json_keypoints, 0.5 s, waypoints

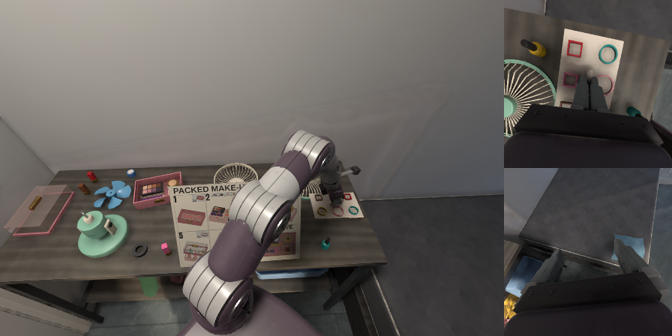R 212 -425 262, 71 -27 -65, -35 -94 0, 94. L 609 148 88, 28 -28 -92, -73 -69 -2, 7. Base. Head 42 46. Camera 3 53 805, 52 46 -72, 66 -75 0
{"right": {"points": [126.3, -392.7, 339.4, 232.0, -371.8, 261.8, 191.9, -478.5, 262.2]}, "left": {"points": [574.6, 181.1, 198.2, 598.7, 138.3, 87.9, 618.5, 157.0, 88.3]}, "base": [0.0, 0.0, 0.000], "head": [0.726, 0.803]}

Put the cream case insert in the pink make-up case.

{"right": {"points": [126.2, -392.7, 339.2, 232.0, -371.9, 261.7, 192.0, -478.6, 262.1]}, "left": {"points": [575.7, 187.5, 288.7, 608.9, 145.4, 180.8, 622.9, 159.9, 181.4]}}
